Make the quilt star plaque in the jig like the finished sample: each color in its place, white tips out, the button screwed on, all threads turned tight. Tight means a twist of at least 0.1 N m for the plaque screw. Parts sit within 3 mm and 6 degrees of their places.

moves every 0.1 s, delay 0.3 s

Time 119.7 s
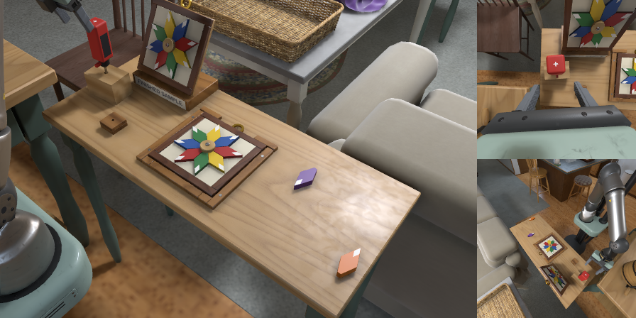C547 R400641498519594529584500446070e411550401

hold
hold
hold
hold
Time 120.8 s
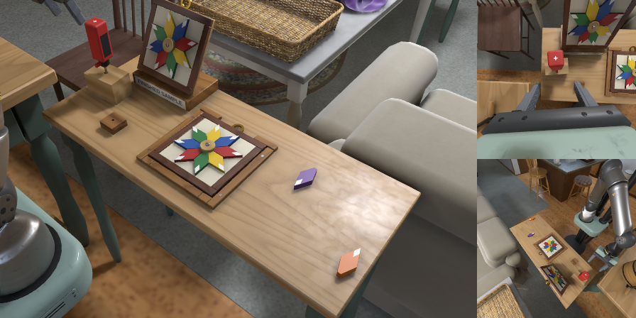C547 R399637496519594528584500446070e410549398

done
